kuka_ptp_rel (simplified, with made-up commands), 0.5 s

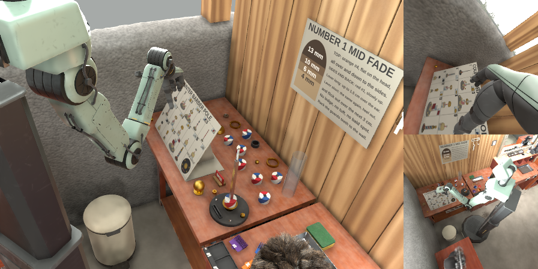R joints -8 19 117 1 -97 -20, 632 88 1074, 9 -19 -98, 91 42 0, 113, tips 20 -10 148, 30 123 150, 8 121 150, -13 48 80. Torso joints 744. Base. Camera -323 -575 1836, 68 37 -64, 51 -86 5

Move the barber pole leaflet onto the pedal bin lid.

PTP_REL {A1 1.96, A2 9.28, A3 -10.80, A4 -3.18, A5 -6.98, A6 16.58}
GRIP(72.6)
SET_thumb({thumb_x -0.8, thumb_y 18.1, thumb_z 0.1})
SET_index({index_x 0.5, index_y -17.3, index_z 0.3})
SET_middle({middle_x -0.1, middle_y -15.9, middle_z 0.0})
